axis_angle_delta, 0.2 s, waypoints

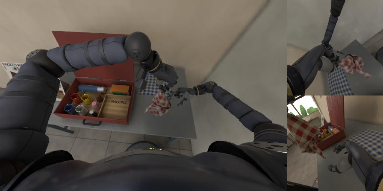R 409 -224 176, -56 65 -51, 76 66 0, 52, tips 15 13 125, 24 80 125, 7 81 125, -10 40 66, -21 39 59. L 367 -107 378, 13 -2 -99, 16 99 0, 0, tips 14 -40 124, 24 -47 125, 6 -44 124, -10 -43 56, -22 -42 51. Base. Head -3 58. Camera 119 -4 727, 53 -3 -85, -5 -100 0

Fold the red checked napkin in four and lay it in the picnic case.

right position: -0.8 -0.2 -0.9; rotation: 0.17 0.30 -0.94 2.0; gripper: 5.3; thumb: 0.0 -0.1 0.0; index: 0.1 0.1 0.0; middle: 0.0 0.1 0.0; ring: 0.0 0.0 -0.1; little: -0.1 0.0 0.0
left position: 0.0 0.0 0.0; rotation: -0.70 0.70 0.13 0.5; gripper: 0.0; thumb: 0.6 -3.3 -1.7; index: -0.6 1.6 -0.8; middle: -0.2 1.3 -0.8; ring: 0.0 0.1 0.1; little: 0.0 0.0 0.1
base: 0.0 0.0 0.0
head: 0.0 -0.1
